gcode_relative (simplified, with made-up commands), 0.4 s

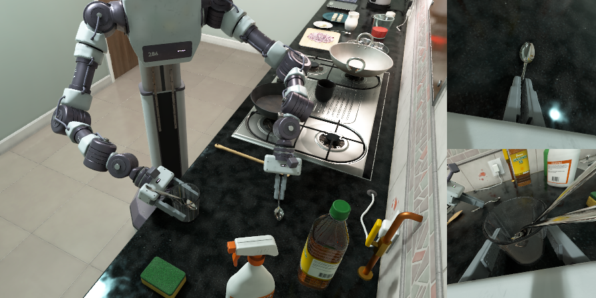R 665 -72 46, 64 69 -34, 73 -68 0, 77. L 698 204 5, 56 -28 -78, -45 -89 0, 6. Camera 1248 -202 775, -71 28 -65, 34 94 3

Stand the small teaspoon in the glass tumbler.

T1 G91 G1 X0.0 Y0.0 Z0.0 A0.0 B0.0 C0.0 S67.0
T2 G91 G1 X-4.2 Y-10.2 Z23.8 A-2.1 B3.2 C4.3 S0.4
